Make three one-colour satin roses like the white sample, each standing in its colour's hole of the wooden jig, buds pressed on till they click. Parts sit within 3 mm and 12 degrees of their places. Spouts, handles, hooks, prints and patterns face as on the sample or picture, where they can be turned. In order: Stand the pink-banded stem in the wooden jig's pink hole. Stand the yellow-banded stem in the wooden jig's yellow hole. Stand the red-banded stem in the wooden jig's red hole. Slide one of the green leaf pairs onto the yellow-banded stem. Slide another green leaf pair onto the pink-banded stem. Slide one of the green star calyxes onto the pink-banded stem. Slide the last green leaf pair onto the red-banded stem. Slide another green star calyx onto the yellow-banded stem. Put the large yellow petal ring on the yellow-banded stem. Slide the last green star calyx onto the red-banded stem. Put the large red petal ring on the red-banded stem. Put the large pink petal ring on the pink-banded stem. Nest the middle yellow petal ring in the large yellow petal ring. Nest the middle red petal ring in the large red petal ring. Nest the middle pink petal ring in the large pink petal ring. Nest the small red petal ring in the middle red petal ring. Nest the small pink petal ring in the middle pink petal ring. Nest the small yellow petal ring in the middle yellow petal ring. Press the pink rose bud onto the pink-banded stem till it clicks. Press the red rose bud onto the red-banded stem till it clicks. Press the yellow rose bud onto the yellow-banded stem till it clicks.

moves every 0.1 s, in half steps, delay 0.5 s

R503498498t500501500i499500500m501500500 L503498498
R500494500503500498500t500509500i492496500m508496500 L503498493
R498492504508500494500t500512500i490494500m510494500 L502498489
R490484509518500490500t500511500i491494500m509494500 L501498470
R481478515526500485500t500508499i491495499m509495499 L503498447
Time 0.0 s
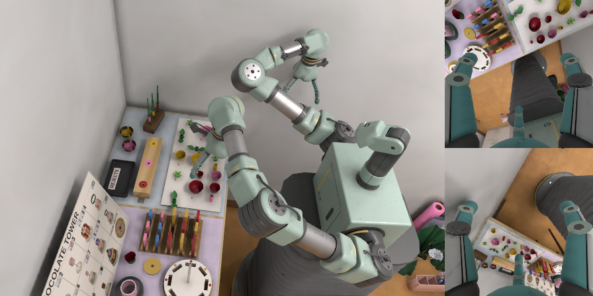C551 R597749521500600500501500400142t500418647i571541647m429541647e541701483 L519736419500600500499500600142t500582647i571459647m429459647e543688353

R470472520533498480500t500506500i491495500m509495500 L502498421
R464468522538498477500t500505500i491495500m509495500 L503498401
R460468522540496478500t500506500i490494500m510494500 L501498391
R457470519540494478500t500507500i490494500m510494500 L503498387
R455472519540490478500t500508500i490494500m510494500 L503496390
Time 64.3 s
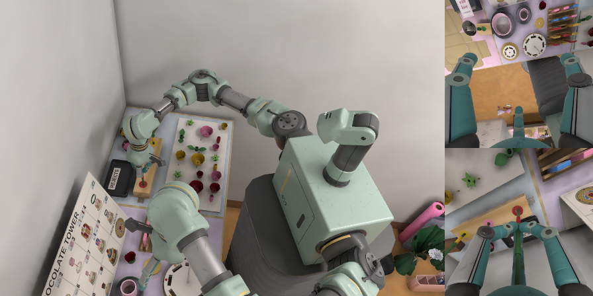C551 R456789444499600500414499449004t500489646i507505645m490505647e506725495 L493708331500600500475500597142t500582647i571459647m429459647e538661278

R499498504
R499498504
R499498504
hold
R501498502
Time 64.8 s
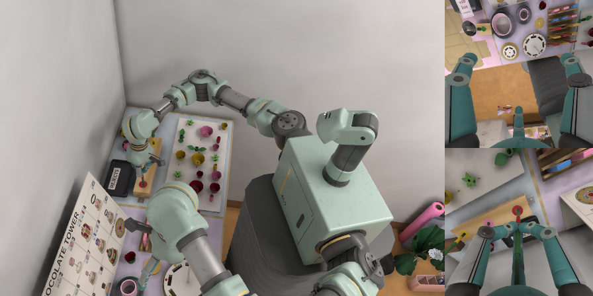C551 R456789444500600500414500449002t500490646i506504645m491503646e506725494 L493709331501600500475500597142t500582647i571459647m429459647e538661278

hold
hold
hold
hold
hold
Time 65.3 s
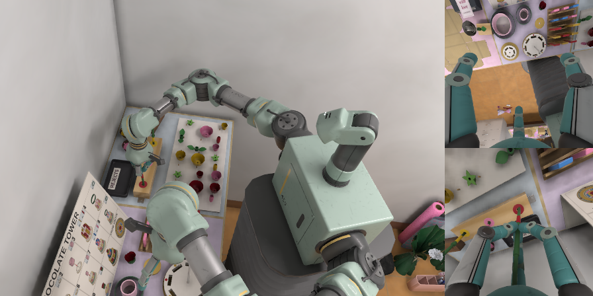C551 R455789445500600500414500449002t500490646i506504645m490503646e506725495 L493708331500600500475500597142t500582647i571459647m429459647e538661278

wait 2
R503498497
R503502497
R504504499
R504506499
hold
R502500499
Ri489493493m514493491
hold
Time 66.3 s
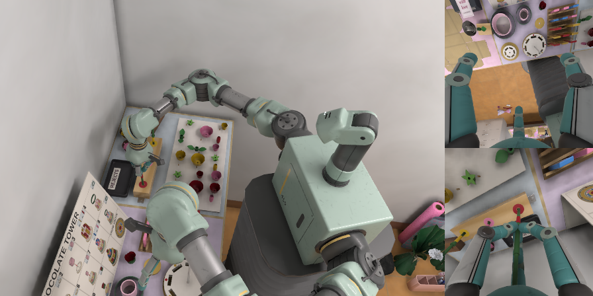C551 R455789445500600500414500449002t500490646i506504645m490503646e506725495 L493708331500600500475500597142t500582647i571459647m429459647e538661278

hold
R504498499t500508497i492494495m512494493
R506502498t500506497i494495496m510495494
R505508496t500505498i495496497m508496495
R507512495m507497496
R504518494t500504498i496497498
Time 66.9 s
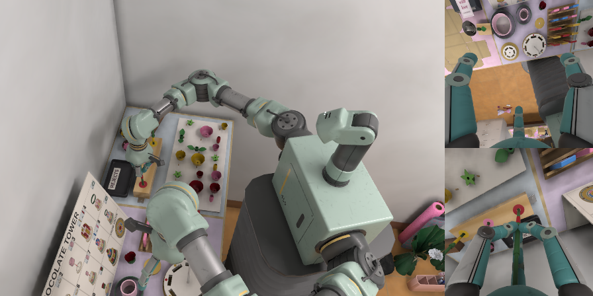C551 R455790445500600500414500449002t500490646i506504645m490503646e506726495 L493708331500600500475500597142t500582647i571459647m429459647e538661278

R505520496m506497497
R505520496i497497498
R504518499t500504498m505498497
R503512497i497498498
R503506497
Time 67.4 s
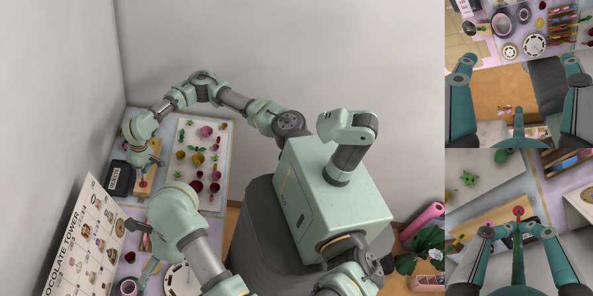C551 R456792445500600500414500449003t500489647i507504645m490503646e506727494 L493708331500600500475500597142t500582647i571459647m429459647e538661278

hold
hold
Rt500502499i497498499m504498498
R502498499t500501500i499499500m501499500
Rt500499500i501500500m499500500
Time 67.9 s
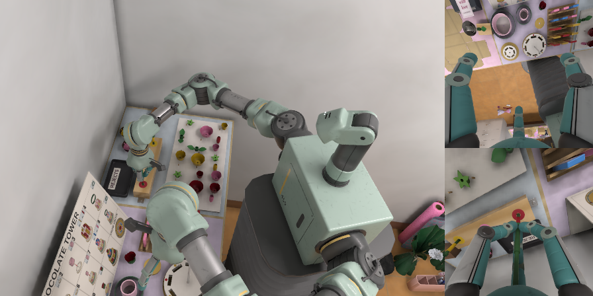C551 R456797445500600500414500449004t500489647i507504646m490504646e507729494 L493708331500600500475500597142t500582647i571459647m429459647e538661278

Rt500498500i502501500m498501500
Rt500496500i503502500m497502500
Rt500495500i504502500m496502500
Rt500494500i506503500m496504500
R504496499i505503500
Rt500498499
Ri503501501
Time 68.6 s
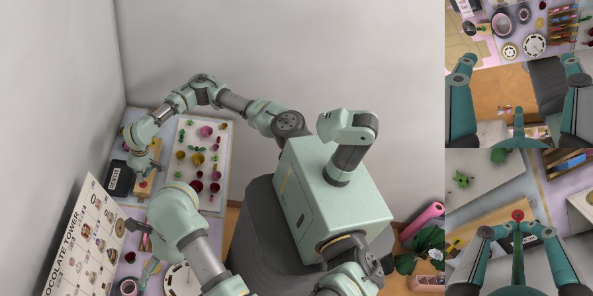C551 R456797445500600500414500449006t500488647i508505646m489504646e507729494 L493708331500600500475500597142t500582647i571459647m429459647e538661278

hold
R502494499
R502488499
R502472499t500500501
R504454499
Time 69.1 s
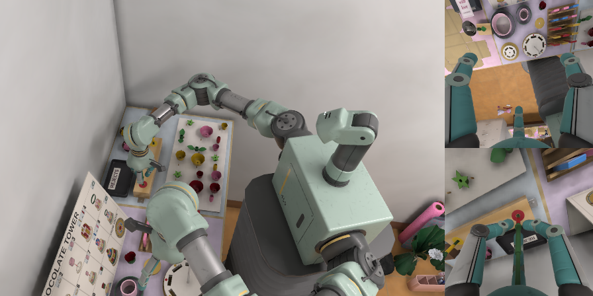C551 R456797445500600500414500449020t500481646i515509646m485508646e507729494 L493708331500600500475500597142t500582647i571459647m429459647e538661278

R504430499
R502412499
R502400499
R503402497
R503416497
R504436499
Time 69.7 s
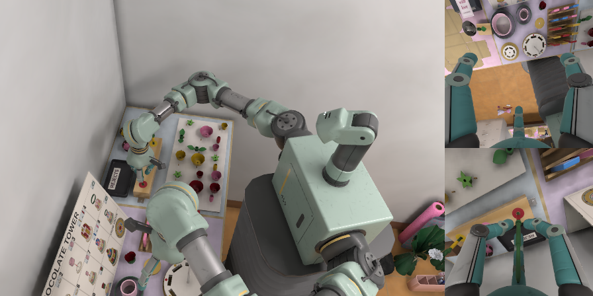C551 R456792445500600500414500449021t500481647i516509647m484509646e507728494 L493708331500600500475500597142t500582647i571459647m429459647e538661278

R502458499
R502476499
hold
R504494499
hold
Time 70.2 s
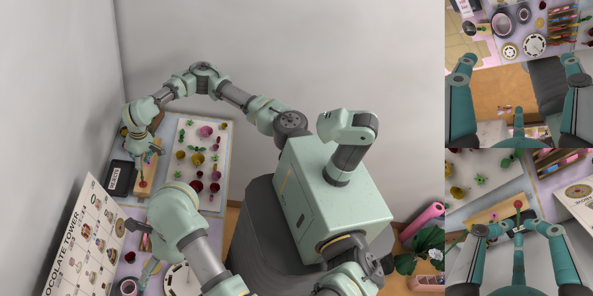C551 R456773444499600500414499449020t500481647i516509647m484509646e506718496 L493708331500600500475500597142t500582647i571459647m429459647e538661278

hold
R504492499 L504494499
R502480499e494482494 L504480499e497484503
R501460497e494464494 L504462499e497466503
R501442497e494448494 L504442499e497448503
R504436499e494444494 L504436499e497442503
R504438499e496446495 L504438499e497444503
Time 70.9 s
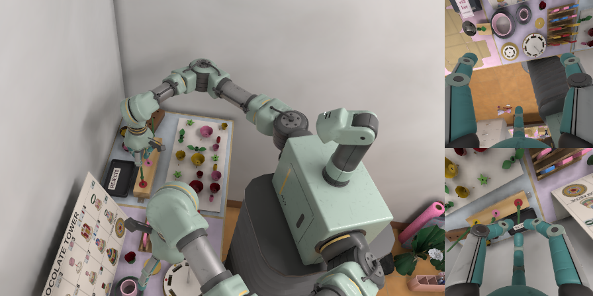C551 R456769445500600500414500449020t500481647i516509647m484509646e505715496 L493708331500600500475500597142t500582647i571459647m429459647e538661278

R504448499e496450495 L504448499e494452502
R504464499e496462495 L503466497e493466498
hold
hold
hold
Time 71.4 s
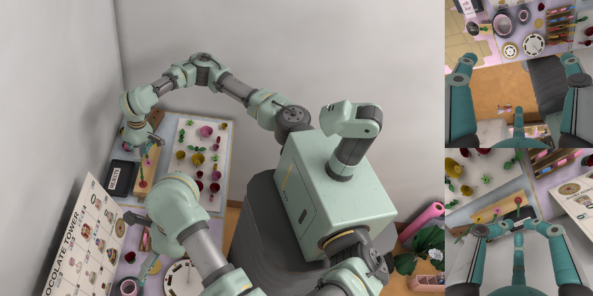C551 R456759445500600500414500449020t500481647i516509647m484509646e505705496 L493699332500600500475500597142t500582647i571459647m429459647e538651278

L504498499
hold
hold
B500501496
B499504484
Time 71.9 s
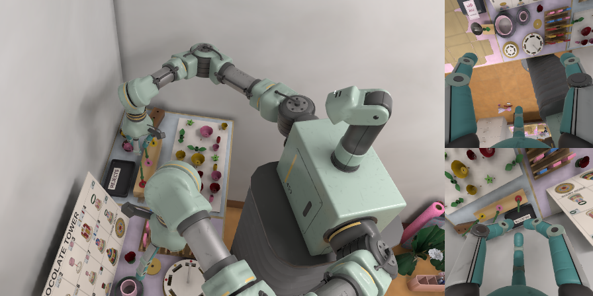C551 R456754445500600500414500449020t500481647i516509647m484509646e505700496 L493693331500600500475500597142t500582647i571459647m429459647e538646278

B498508466
B498511449
B498513438
B498515434
B498514437
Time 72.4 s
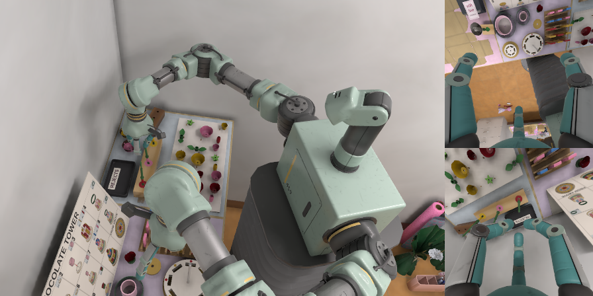C551 R457754445500600500414500449020t500481647i516509647m484509646e506700496 L493693332500600500475500597142t500582647i571459647m429459647e538646278

B498512448
B498508464
hold
hold
hold
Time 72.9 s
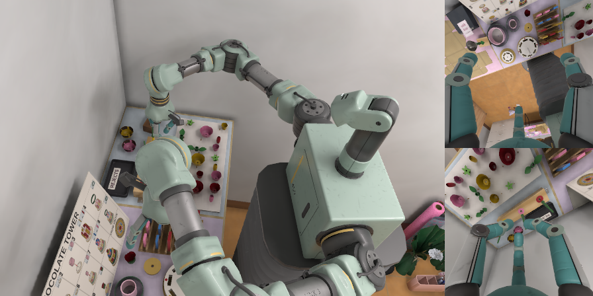C551 R474754465500600500406500467020t500481647i516509647m484509646e529700505 L487693347500600500495500600142t500582647i571459647m429459647e522646284

hold
hold
hold
hold
hold
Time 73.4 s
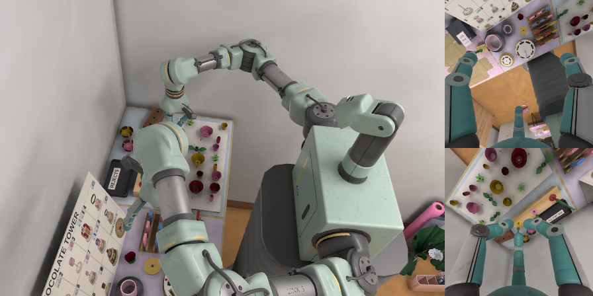C551 R482754472500600500403500475020t500481647i516509647m484509646e544700508 L486693353500600500503500600142t500582647i571459647m429459647e513646290

R502494499t500501500
R503490500
R507490502500502500500
R515502511502504499500
R524522519500506497500
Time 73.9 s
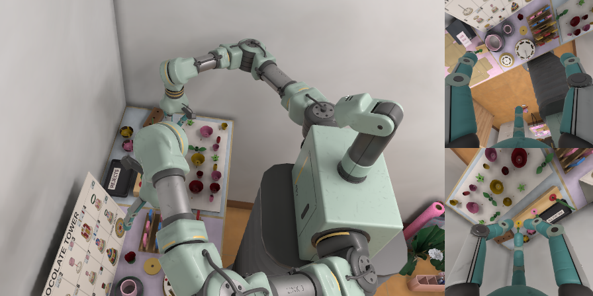C551 R482754472500600500403500475020t500481647i516509647m484509646e543700508 L486693353500600500503500600142t500582647i571459647m429459647e514646289

R532548531501510494500
R538570539501514492500 L503498498
R543588545502520489500
R544598547502524486500
R546604548502526486500
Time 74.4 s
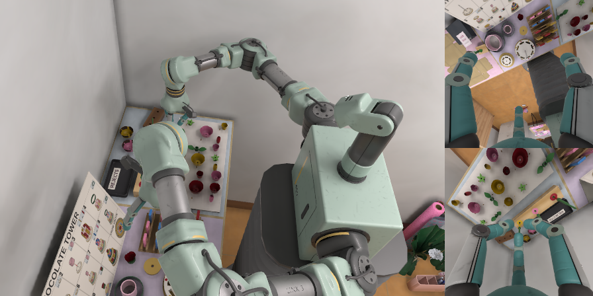C551 R484755474500600500403500477020t500482647i516509647m484509646e545700509 L486693353500600500503500600142t500582647i571459647m429459647e514646289

R546606548502526486500
R546606548502526486500
R546602548501524487500
R541592542500520490500
R536580536500516493500
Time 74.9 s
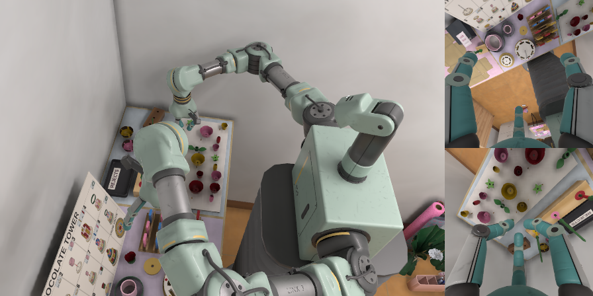C551 R492771483508600500401508490020t500482647i516509647m484509646e551705511 L486693353500600500503500600142t500582647i571459647m429459647e514646289

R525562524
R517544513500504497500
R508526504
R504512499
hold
